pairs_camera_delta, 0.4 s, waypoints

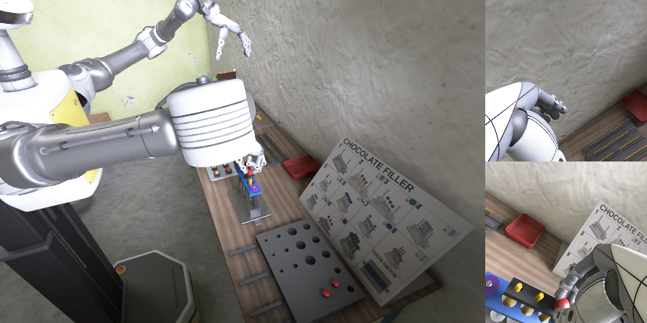R 23 27 796, 4 80 60, 98 -16 14, 9, tips 16 38 134, 26 62 135, 6 64 135, -11 46 60. L -37 -413 927, 4 80 60, -94 23 -25, 104, tips 9 10 133, 25 -112 135, 6 -113 135, -11 -113 131. Base. Camera 697, -4 -80 -60

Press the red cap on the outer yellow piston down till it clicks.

R: position x=+0 y=-1 z=+1 grip=+3 thumb thumb_x=+0 thumb_y=-2 thumb_z=+0 index index_x=+0 index_y=+1 index_z=+0 middle middle_x=+0 middle_y=+1 middle_z=+0 ring ring_x=+0 ring_y=+0 ring_z=+0 | L: position x=+0 y=+0 z=+0 | base forward=+0 left=+0 turn_left=+0.0
